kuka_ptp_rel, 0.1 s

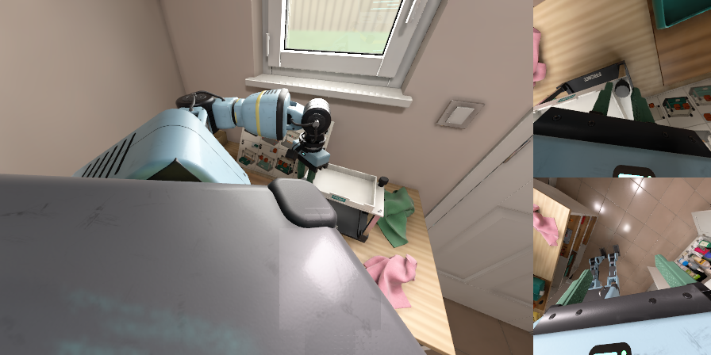R joints 149 58 -88 112 -55 113 -118, 350 -289 458, 1 1 -100, 0 -100 -1, 110. L joints 47 88 -25 120 -91 92 43, 359 450 194, 1 0 -100, -21 98 0, 33. Torso joints 460. Base. Head 72 42. Camera 106 80 584, 23 71 -67, 95 -31 0

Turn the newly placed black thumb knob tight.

L: PTP_REL {A1 -0.24, A2 0.26, A3 0.11, A4 -0.25, A5 0.52, A6 -0.41, A7 11.55}
